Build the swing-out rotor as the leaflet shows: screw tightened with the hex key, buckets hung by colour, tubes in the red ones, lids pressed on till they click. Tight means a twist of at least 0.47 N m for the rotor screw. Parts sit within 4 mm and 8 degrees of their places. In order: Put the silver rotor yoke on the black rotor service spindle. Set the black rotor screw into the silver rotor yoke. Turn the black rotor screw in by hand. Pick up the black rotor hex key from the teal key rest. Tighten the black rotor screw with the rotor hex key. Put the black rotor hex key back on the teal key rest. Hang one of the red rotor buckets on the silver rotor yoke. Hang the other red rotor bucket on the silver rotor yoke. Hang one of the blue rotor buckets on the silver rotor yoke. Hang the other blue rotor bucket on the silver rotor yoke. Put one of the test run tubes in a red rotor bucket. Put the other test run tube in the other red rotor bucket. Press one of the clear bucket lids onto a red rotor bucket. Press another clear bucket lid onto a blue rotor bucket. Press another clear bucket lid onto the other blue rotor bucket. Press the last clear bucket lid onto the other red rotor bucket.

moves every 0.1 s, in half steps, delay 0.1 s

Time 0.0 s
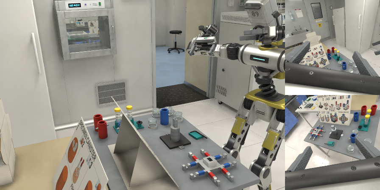C521 R579586620454550426419511558110e588597720 L612550555402507518520535592110e693603509

hold
R500496500 L500494500
R500482500e500482500 L500482500e500482500
R500466500e500466500 L500466500e500466500
R500454500e496458496 L500454500e498456500
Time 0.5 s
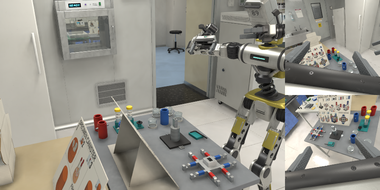C521 R579582620454550426419511558110e588593719 L612546555402507518520535592110e692599509

R500452500e494460492 L500452500e496456500
R500456500e498460496 L500456500e498458500
R500460500e502456502 L500458500e502458500
R500456500e500454502 L500458500e502456500
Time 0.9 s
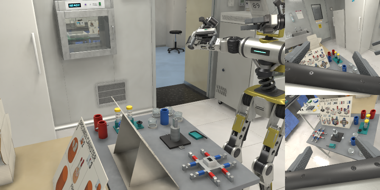C521 R579571620454550426419512558110e587584718 L612536555402507518520535592110e692589509

R500460500e502458502 L500462500e502460500
R500474500e508462510 L500474500e506470500
L500488500
hold
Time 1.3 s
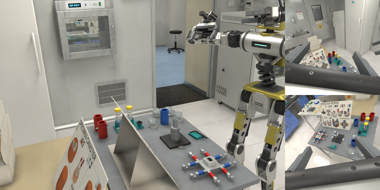C521 R579565620454550426419511558110e588576720 L612530555402507518520535592110e693583509

hold
hold
hold
B501500501
L500500500 B509500510
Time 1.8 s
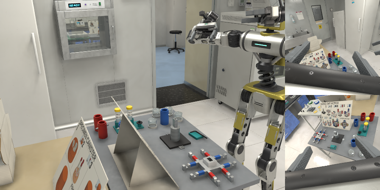C521 R579565620454550426419511558110e588576720 L612530555402507518519535592110e693583509

B523501526
R496502494 L496502494 B538501542
B549502554
B555503560
